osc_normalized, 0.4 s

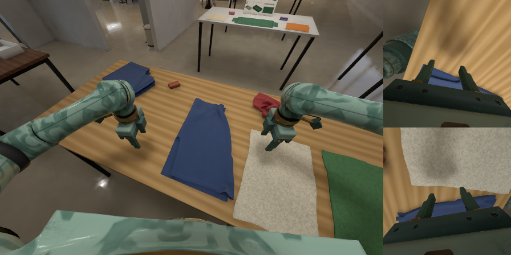R 425 -258 970, 0 0 -100, -100 -1 0, 60. L 394 229 971, 0 -1 -100, 100 0 0, 60. Base. Camera 122 6 1421, 60 5 -80, 8 -100 0

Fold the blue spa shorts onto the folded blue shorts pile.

[0.000, 0.002, 0.001, 0.000, 0.000, 0.000, -0.09, 0.000, 0.000, 0.000, 0.000, 0.000, 0.000, -0.09, 0.187, 0.501, -0.344]
